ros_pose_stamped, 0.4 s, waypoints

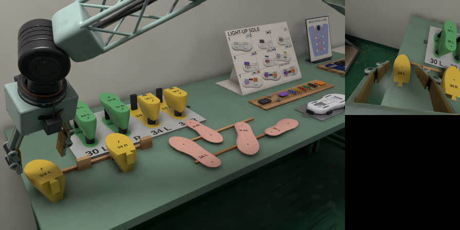R 938 -642 120, 7 -46 -88, -99 -16 0, 99. Camera 1027 97 570, -49 -75 -45, -83 55 0
pose: {position: {x: 0.9378, y: -0.6416, z: 0.1198}, orientation: {x: 0.738, y: -0.630, z: 0.184, w: 0.158}}
gripper: {position: 0.0991}

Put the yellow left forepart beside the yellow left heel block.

pose: {position: {x: 0.9380, y: -0.6423, z: 0.0661}, orientation: {x: 0.745, y: -0.628, z: 0.172, w: 0.144}}
